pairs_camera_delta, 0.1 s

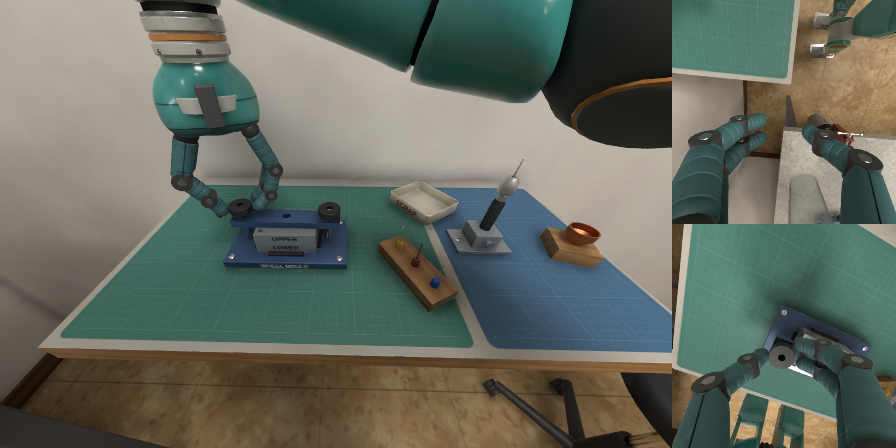R -123 -31 290, -1 78 63, 90 -27 34, 29, tips 0 -25 146, 12 20 146, -12 21 146. L -338 16 148, 0 76 65, 2 65 -76, 38, tips 0 28 145, 12 -27 147, -12 -27 147. Base. Head 0 40. Camera 240, 0 -76 -65

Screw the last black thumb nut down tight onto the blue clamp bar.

R: position x=+0 y=+0 z=-1 rotation rx=+0.0 ry=-22.5 rz=-18.3 grip=+6 thumb thumb_x=+0 thumb_y=-3 thumb_z=-1 index index_x=+0 index_y=+4 index_z=+1 middle middle_x=+0 middle_y=+3 middle_z=+0 | L: position x=+0 y=+0 z=+0 grip=+1 thumb thumb_x=+0 thumb_y=+0 thumb_z=+0 index index_x=+0 index_y=+0 index_z=+0 middle middle_x=+0 middle_y=+0 middle_z=+0 | base forward=+0 left=+0 turn_left=+0.0
